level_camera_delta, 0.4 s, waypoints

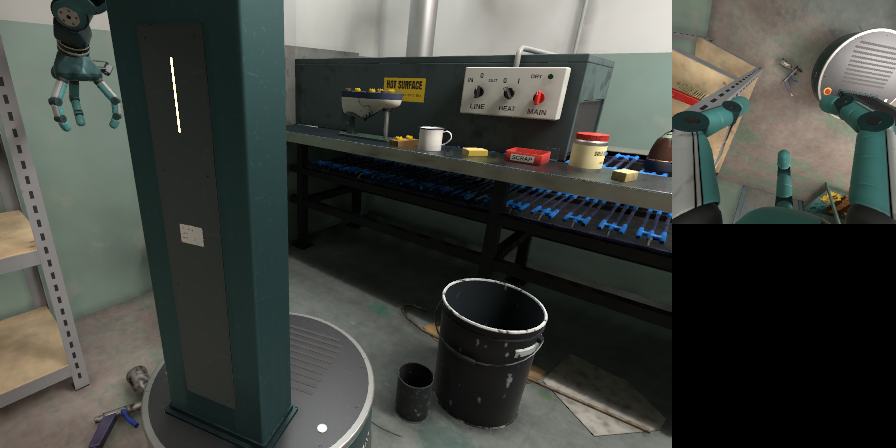R -587 111 927, 0 100 0, 71 0 -70, 92, tips 0 -54 152, 48 27 152, -47 27 152. Base. Camera 910, 1 35 94, 100 -3 0

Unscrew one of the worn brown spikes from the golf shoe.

R508494505500505500492t500506500i495497500m505497500 B500500500
